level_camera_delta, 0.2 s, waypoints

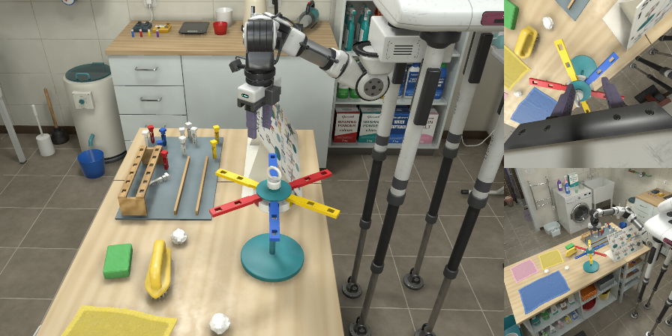R 14 526 935, 0 100 0, 58 0 82, 50. Base. Camera 1741, 0 57 82, 100 1 0

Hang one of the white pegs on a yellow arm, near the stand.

R500500500500500500500 B496450435
